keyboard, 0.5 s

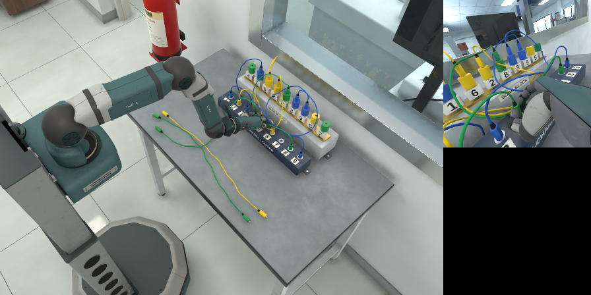R 125 1258 1024, 26 51 82, 95 2 -31, 2, tips 18 34 106, 19 59 108, 6 45 64. Base. Camera 2125, -1 82 57, 100 1 0

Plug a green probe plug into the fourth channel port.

> a2 f15 w1 i2 e1 l1 x2
